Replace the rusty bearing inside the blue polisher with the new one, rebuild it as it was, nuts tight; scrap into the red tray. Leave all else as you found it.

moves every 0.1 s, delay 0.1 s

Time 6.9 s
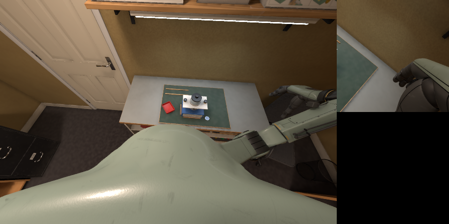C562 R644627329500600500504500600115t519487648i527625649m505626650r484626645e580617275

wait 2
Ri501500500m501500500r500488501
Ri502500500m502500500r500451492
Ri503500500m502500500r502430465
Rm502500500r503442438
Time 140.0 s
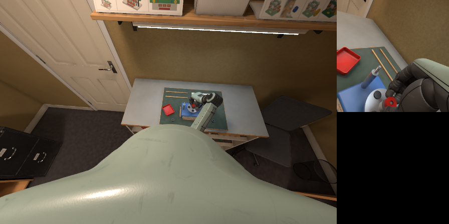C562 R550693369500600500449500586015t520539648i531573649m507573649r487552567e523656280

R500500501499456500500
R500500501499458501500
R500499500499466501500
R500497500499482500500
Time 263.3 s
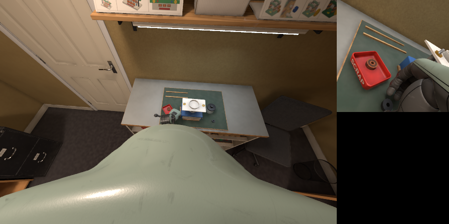C562 R508720351500600499553500585029t519532649i530580650m509580650r487548580e499664237

R500508500i500491500m500495500
R500503500t500504500i500496500m500495500
Rt501500500i500501500m500499500
R500501500t501506498i500498499m499498499r500500499
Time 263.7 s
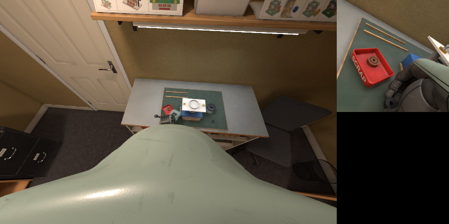C562 R508722351500600500554500584021t519535649i531575650m509575650r487548580e499664237

Rt501512497i499495499m499496498r500500496
Rt500510497
R500500500i499495499r500500496
R500493500500498500500t501509498m500496498r500500497
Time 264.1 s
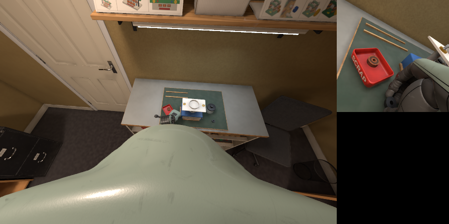C562 R508722351500600500554500584018t519537648i531574650m508575650r487548576e499664237

R500484500500495500500i499494498r500500497
R500474500500490500500r500501497
R501466500500485500500
R501462501500482500500t501510498m500496499r500501497
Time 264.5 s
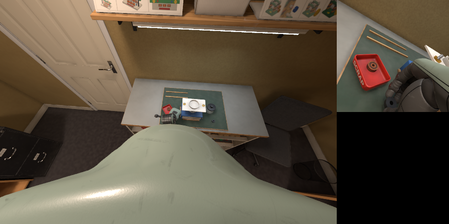C562 R509711351500600500541500591018t519536648i530574650m508574649r487549572e499664236

R501462502500481500500t501512497m500495499r500501497
R502462502500481501500t501513496i499494498r500501497
R503463503500481501500t501514496i499493498m500494498r500501498
R504463504500481500500r500501498
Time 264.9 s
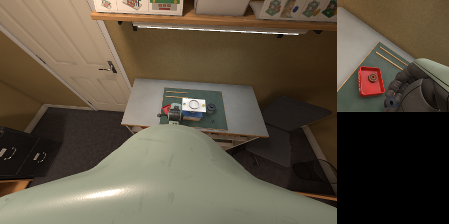C562 R509694351500600500513500599018t519537648i530574650m508575650r487551568e498664240

R504463504500482500500m500493497
R505463505499482500500
R507463506499481500500
R509464508499481500500
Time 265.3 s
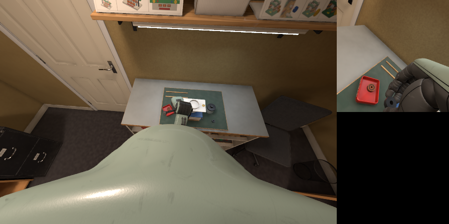C562 R512678353500600501484499599018t519537648i531574650m508574650r487551567e501664253

R511465510499482500500
R514468513499482501500
R518473517499482501500
R523480521499482500500
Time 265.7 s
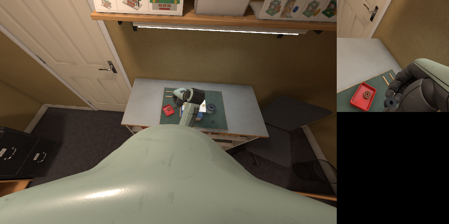C562 R518664359500600500457500590018t519537648i531574650m508574650r487551567e509661272

R526488523499482500500
R525502522500482500500
R522515520500482500500
R516526514500482500500
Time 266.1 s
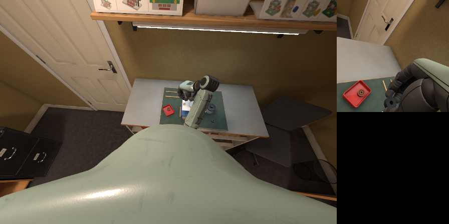C562 R528664368500600500433500575018t519537648i531574650m508574650r487551567e519654286

R510533509500482500500
R504531504501484500500
R502524502501488500500
R501514500500493500500
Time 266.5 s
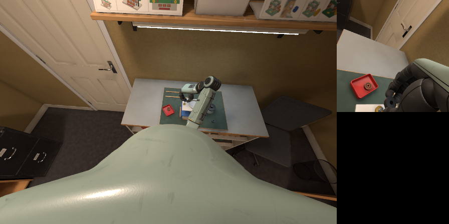C562 R531677371500600500417500556018t519537648i531574650m508574650r487551567e521653288

R500505500
Rt501510498i499494498m499495498
Rt501508498m499496498
Ri499495498
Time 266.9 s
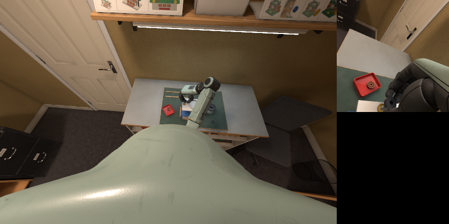C562 R531679371500600499416500555018t519537648i530574650m508574650r487551567e522653289

Rt501509498
R500501500
R500506500501498500500
R500510500501496500500
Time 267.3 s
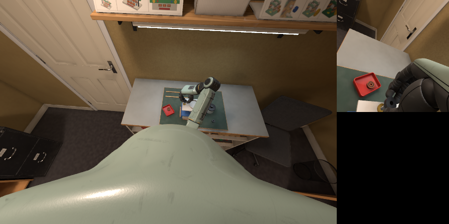C562 R531680371500600500416500554019t519536648i530574649m508574649r487551567e521653288

R500510499500496500500
R500509500500496500500
R500508500500496499500
R500507500500497499500
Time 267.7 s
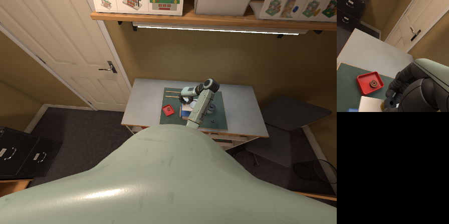C562 R531684371500600500412500548018t519536648i530574649m508574649r487551567e521653289

R500504500
hold
Rt501511497i499494499m500495499
Rt501513496i499493498m500494498
R500501500500505500500t501518494i499490497m500491497r500500501
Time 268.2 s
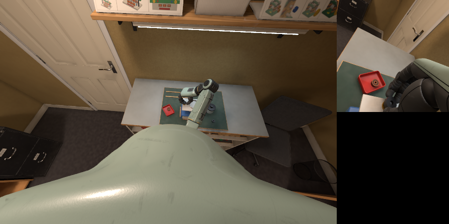C562 R531685371500600500412500547018t519537648i530574650m508575650r487551567e521653289

R500501500500519500500t502525491i498486495m500488495
R500501500500533500500
R500501499500540500500t503526491i498486496m499487495
R500501500500543500500
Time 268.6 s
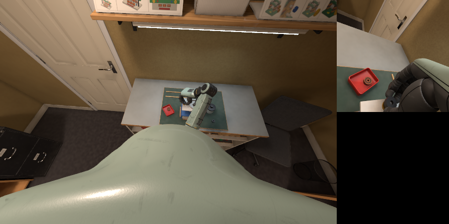C562 R531685371500600500439500579017t519538648i531573649m508575650r487551568e516658279

R500501500500542500500t503525491
R500501500501539500500
R500501500501537500500
R500501500500536499500
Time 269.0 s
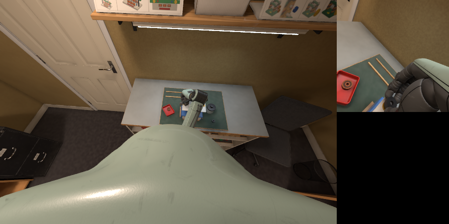C562 R531685371499600500494500600016t517538648i531572650m508574650r487551568e508662268

R500501500500535499500
R500501500500535500500
R501501500500535500500t506525491m500487494r500501499
R501501500500534499500
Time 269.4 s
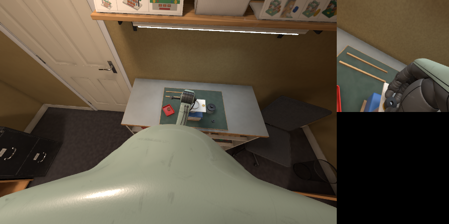C562 R531685371499600500546500589016t517538648i531572650m508574650r486552568e503663265

R500501500499534499500
R500501500499536500500
R500501500500538500500
R500501500500538500500t503513497i498494498m500493498
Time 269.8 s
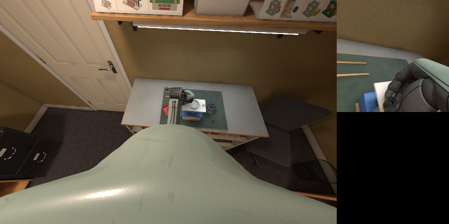C562 R530685371500600501586500551016t518538648i532572650m508574649r486552567e501661272

R500501500499537500500t500501500i500500501m500500501
R500501500499520500500t500499500i500501500m500501500
R500501500499490500500
R500501500500469500500t500500499i500501499m500501499
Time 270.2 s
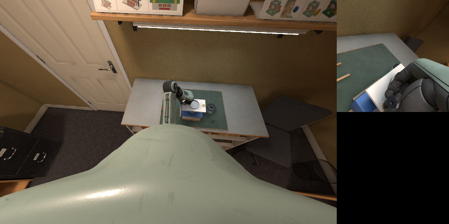C562 R531685371500600500596500529020t518536648i532574650m508576650r486552567e500659278

R500500499500461501500
R500499499500461501500t500499500i500502500m500502500
R500499500501462500500t500498500i500501500
R500500501501463500500t500499500
